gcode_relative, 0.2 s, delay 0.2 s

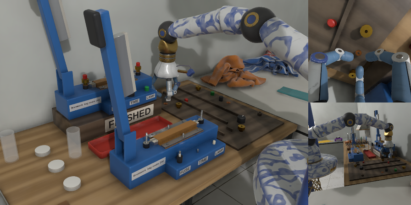R 574 364 34, -1 0 -100, -59 81 0, 29, tips 0 -23 133, 19 11 133, -20 11 133. Base. Camera -494 504 528, 90 -8 -43, -8 -100 3

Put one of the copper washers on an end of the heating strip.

G91 G1 X-0.6 Y-0.8 Z-9.0 A0.0 B0.0 C0.0 S23.4
